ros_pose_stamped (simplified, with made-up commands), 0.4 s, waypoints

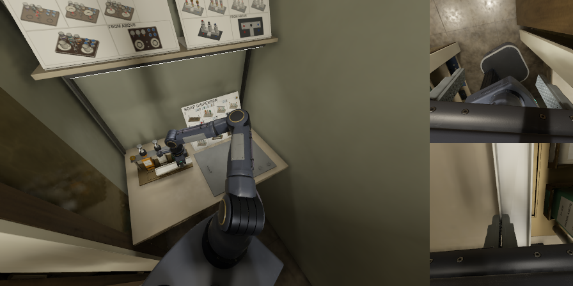R 489 -249 64, -1 0 -100, 94 -35 -1, 2. L 169 385 390, 0 0 -100, 82 -57 0, 110. Base. Head -45 48. Camera 27 -56 778, 47 -47 -75, -71 -70 0
right_pose: {position: {x: 0.4887, y: -0.2487, z: 0.0636}, orientation: {x: -0.823, y: -0.568, z: 0.004, w: 0.003}}
right_gripper: {position: 0.0020}
left_pose: {position: {x: 0.1693, y: 0.3852, z: 0.3900}, orientation: {x: 0.886, y: 0.464, z: 0.000, w: 0.001}}
left_gripper: {position: 0.1100}
base: {forward: 0.0000, left: 0.0000, turn_left: 0.000}
head: {pan: -0.793, tilt: 0.843}

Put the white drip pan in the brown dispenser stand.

right_pose: {position: {x: 0.5211, y: -0.1991, z: 0.0586}, orientation: {x: -0.825, y: -0.565, z: 0.000, w: 0.004}}
right_gripper: {position: 0.0005}
left_pose: {position: {x: 0.1687, y: 0.3849, z: 0.3902}, orientation: {x: 0.888, y: 0.459, z: 0.001, w: 0.002}}
base: {forward: -0.0001, left: -0.0001, turn_left: -0.001}
